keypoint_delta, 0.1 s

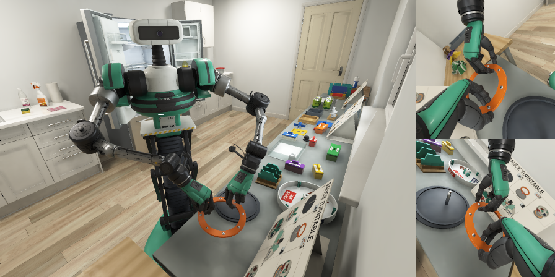R -43 554 547, -2 100 1, 96 3 -29, 17, tips 15 30 124, 23 62 125, 6 62 125, -10 41 57, -21 41 52. L 83 553 576, 1 100 2, 71 -2 70, 17, tips 15 -29 124, 24 -62 125, 7 -62 125, -10 -41 57, -21 -41 52. Base. Camera 674, -2 43 90, 100 4 0

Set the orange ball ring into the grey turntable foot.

R527482548513501498485500506t502518494i499490497m500491496r500501499l500500499 L528481547489501491510501512t502481494i498510496m499511495r499500500l500499498 B500500500
